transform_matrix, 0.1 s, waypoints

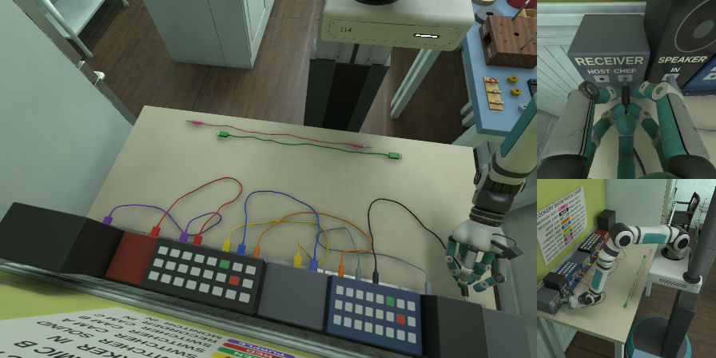R 648 340 59, 83 -2 -55, -46 -58 -67, 22, tips 0 -28 146, 27 -9 147, 6 6 145, 12 -17 93, -9 -3 145. Base. Camera 762 -85 735, -39 -15 -91, -21 97 -7
matrix: 0.305 -0.462 0.833 0.648 -0.815 -0.579 -0.022 0.340 0.493 -0.672 -0.553 0.059; gripper: 0.022; thumb: 0.000 -0.028 0.146; index: 0.027 -0.009 0.147; middle: 0.006 0.006 0.145; ring: 0.012 -0.017 0.093; little: -0.009 -0.003 0.145
base: 0.000 0.000 0.000

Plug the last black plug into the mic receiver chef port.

matrix: 0.312 -0.464 0.829 0.667 -0.812 -0.583 -0.021 0.340 0.493 -0.667 -0.558 0.062; gripper: 0.018; thumb: 0.000 -0.028 0.147; index: 0.027 -0.009 0.146; middle: -0.003 -0.002 0.137; little: 0.001 0.001 0.138
